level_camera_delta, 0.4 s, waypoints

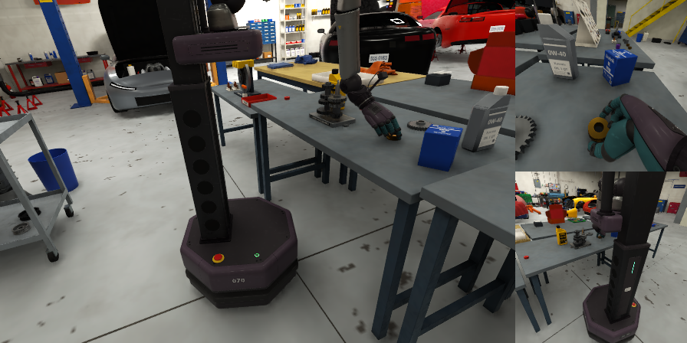R 461 371 923, 52 85 8, 15 0 -99, 31, tips 16 15 125, 15 79 126, 6 43 75, -10 40 66, -22 39 60. Base. Camera 1059, -3 47 88, 100 7 0

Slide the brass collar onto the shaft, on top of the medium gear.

R500504500500500500492t500506500i500497500m500500500r500500500l500500500
